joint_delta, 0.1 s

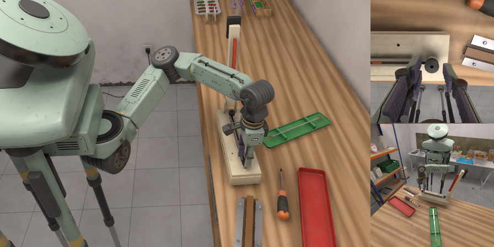R joints -62 107 74 112 -112 -98 -56, 655 19 111, 0 0 -100, 4 -100 0, 34. Torso joints 603. Base. Camera 443 -657 889, 2 73 -68, 100 -4 -1

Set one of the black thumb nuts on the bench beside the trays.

R499490511510513509496500 B500500500
